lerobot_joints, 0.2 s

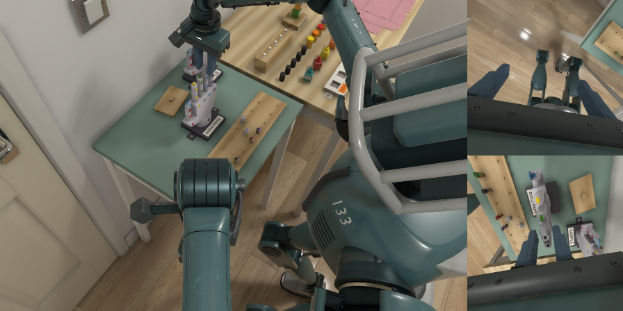R joints 117 58 -104 96 -76 97 -36, 463 -320 223, 1 0 -100, 96 -29 1, 24. L joints 135 45 -98 118 -51 97 -107, 316 156 311, 0 0 -100, 0 -100 0, 110. Torso joints 314. Base. Camera 259 336 877, 9 -53 -84, -97 -25 5
{"right_j1.pos": 117.2, "right_j2.pos": 58.1, "right_j3.pos": -104.4, "right_j4.pos": 95.8, "right_j5.pos": -75.5, "right_j6.pos": 97.1, "right_j7.pos": -36.1, "right_grip.pos": 22, "left_j1.pos": 134.9, "left_j2.pos": 45.3, "left_j3.pos": -97.7, "left_j4.pos": 118.4, "left_j5.pos": -50.8, "left_j6.pos": 96.7, "left_j7.pos": -106.6, "left_grip.pos": 100, "t1.pos": 314.2, "forward.pos": 0.0, "left.pos": 0.0, "turn_left.pos": 0.0}

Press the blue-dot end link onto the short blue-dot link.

{"right_j1.pos": 117.1, "right_j2.pos": 58.1, "right_j3.pos": -104.5, "right_j4.pos": 95.9, "right_j5.pos": -75.5, "right_j6.pos": 97.2, "right_j7.pos": -35.9, "right_grip.pos": 26, "left_j1.pos": 134.9, "left_j2.pos": 45.4, "left_j3.pos": -97.7, "left_j4.pos": 118.5, "left_j5.pos": -50.8, "left_j6.pos": 96.6, "left_j7.pos": -106.6, "left_grip.pos": 100, "t1.pos": 314.2, "forward.pos": -0.1, "left.pos": 0.0, "turn_left.pos": 0.0}
